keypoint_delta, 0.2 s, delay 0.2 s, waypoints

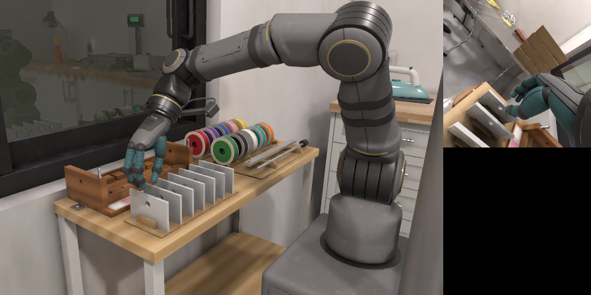R -126 249 594, -3 100 -4, -57 -5 -82, 17, tips 13 24 104, 18 54 105, 3 54 105. Base. Camera 322, 1 30 95, 100 -2 0

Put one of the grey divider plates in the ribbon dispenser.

R500506500498501497503501504t500500500i500500500m500499500 B500500500
